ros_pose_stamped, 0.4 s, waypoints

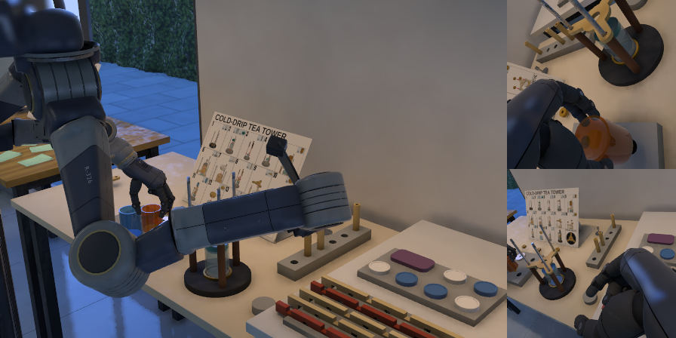R 384 -322 323, -44 63 -64, 82 57 0, 13, tips 15 27 124, 16 67 125, 6 43 74, -10 40 66, -21 39 59. L 275 235 132, 5 7 -100, -86 51 0, 47, tips 15 -13 124, 24 -74 126, 6 -75 125, -10 -41 57, -21 -41 52. Base. Camera 52 -1211 772, 31 89 -35, 94 -33 -2
right_pose: {position: {x: 0.3842, y: -0.3222, z: 0.3234}, orientation: {x: -0.420, y: -0.803, z: -0.196, w: 0.375}}
right_gripper: {position: 0.0132}
right_thumb: {thumb_x: 0.0154, thumb_y: 0.0268, thumb_z: 0.1241}
right_index: {index_x: 0.0156, index_y: 0.0671, index_z: 0.1252}
right_middle: {middle_x: 0.0062, middle_y: 0.0430, middle_z: 0.0739}
right_ring: {ring_x: -0.0097, ring_y: 0.0403, ring_z: 0.0661}
right_little: {little_x: -0.0215, little_y: 0.0388, little_z: 0.0593}
left_pose: {position: {x: 0.2749, y: 0.2353, z: 0.1315}, orientation: {x: -0.493, y: 0.869, z: 0.020, w: 0.038}}
left_gripper: {position: 0.0471}
left_thumb: {thumb_x: 0.0153, thumb_y: -0.0126, thumb_z: 0.1243}
left_index: {index_x: 0.0235, index_y: -0.0744, index_z: 0.1256}
left_middle: {middle_x: 0.0060, middle_y: -0.0750, middle_z: 0.1252}
left_ring: {ring_x: -0.0097, ring_y: -0.0410, ring_z: 0.0572}
left_little: {little_x: -0.0214, little_y: -0.0408, little_z: 0.0522}
base: {forward: 0.0000, left: 0.0000, turn_left: 0.000}

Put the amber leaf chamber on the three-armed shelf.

right_thumb: {thumb_x: 0.0153, thumb_y: 0.0271, thumb_z: 0.1241}
right_index: {index_x: 0.0155, index_y: 0.0661, index_z: 0.1253}
right_middle: {middle_x: 0.0061, middle_y: 0.0431, middle_z: 0.0742}
right_ring: {ring_x: -0.0097, ring_y: 0.0405, ring_z: 0.0660}
right_little: {little_x: -0.0213, little_y: 0.0388, little_z: 0.0594}
left_pose: {position: {x: 0.2750, y: 0.2353, z: 0.1382}, orientation: {x: -0.493, y: 0.869, z: 0.021, w: 0.037}}
left_gripper: {position: 0.0325}
left_thumb: {thumb_x: 0.0162, thumb_y: -0.0279, thumb_z: 0.1223}
left_index: {index_x: 0.0226, index_y: -0.0664, index_z: 0.1244}
left_middle: {middle_x: 0.0060, middle_y: -0.0670, middle_z: 0.1233}
left_ring: {ring_x: -0.0106, ring_y: -0.0417, ring_z: 0.0566}
left_little: {little_x: -0.0216, little_y: -0.0423, little_z: 0.0508}
base: {forward: 0.0000, left: 0.0001, turn_left: 0.000}
